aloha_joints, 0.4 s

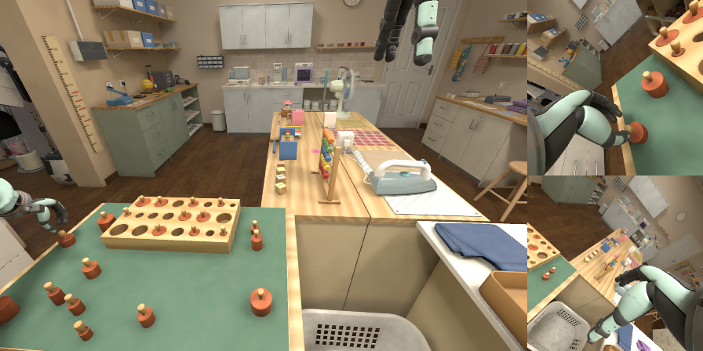R joints 156 58 -94 81 -106 112 -162, 464 -98 508, 0 0 -100, 100 0 0, 81, tips 13 -10 103, 18 89 104, 3 90 105. L joints 52 77 -27 44 98 -66 12, 566 672 88, 0 0 -100, -94 -34 0, 24, tips 13 -21 105, 20 -58 105, 5 -57 105. Torso joints 206. Base. Head 7 20. Camera 178 14 513, 86 12 -50, 13 -99 -2
[0.905, 1.339, -0.479, 0.759, 1.716, -1.160, 0.213, 0.30, 0.013, -0.021, 0.105, 0.020, -0.058, 0.105, 0.005, -0.057, 0.105, 2.718, 1.006, -1.645, 1.408, -1.844, 1.948, -2.832, 1.00, 0.013, -0.010, 0.103, 0.018, 0.089, 0.104, 0.003, 0.090, 0.105, 0.206, 0.000, 0.000, 0.000, 0.129, 0.354]

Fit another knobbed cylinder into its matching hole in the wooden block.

[0.890, 1.334, -0.478, 0.751, 1.710, -1.141, 0.215, 0.30, 0.013, -0.020, 0.105, 0.020, -0.058, 0.105, 0.005, -0.057, 0.105, 2.718, 1.006, -1.646, 1.408, -1.845, 1.949, -2.833, 1.00, 0.013, -0.010, 0.103, 0.018, 0.089, 0.104, 0.003, 0.090, 0.105, 0.206, 0.000, 0.000, 0.000, 0.127, 0.355]
